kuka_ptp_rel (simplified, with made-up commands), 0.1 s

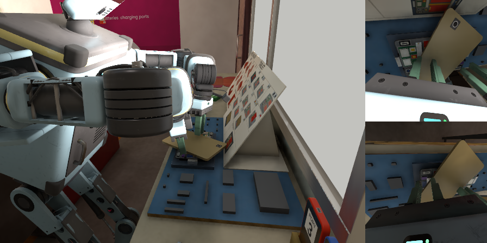R joints 120 21 -105 122 -100 65 90, 372 0 76, 10 22 -97, -24 95 19, 24. L joints 103 41 -86 115 -90 84 -123, 417 126 75, -9 -16 -98, -28 -94 18, 24. Torso joints 437. Base. Camera 491 -656 460, -16 90 -40, 99 15 -4

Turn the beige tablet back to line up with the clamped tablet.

R: PTP_REL {A1 -1.01, A2 -0.92, A3 0.56, A4 -0.39, A5 -1.48, A6 0.68, A7 11.55}
L: PTP_REL {A1 -0.52, A2 0.00, A3 0.31, A4 -1.19, A5 0.63, A6 -0.65, A7 -4.77}
